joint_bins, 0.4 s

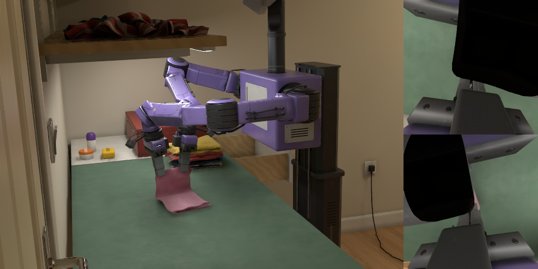R joints 109 23 69 116 -65 -83 109, 403 -15 882, 14 1 -99, 12 -99 1, 7. L joints 91 16 83 82 -47 -104 -75, 490 -1 881, -14 -2 -99, -13 99 -1, 10. Torso joints 703. Base. Camera 819 1683 1398, -27 -94 -22, -96 28 -4

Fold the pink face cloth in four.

129 93 130 105 140 118 141 17 122 162 135 157 119 137 118 15 128 128 128 128
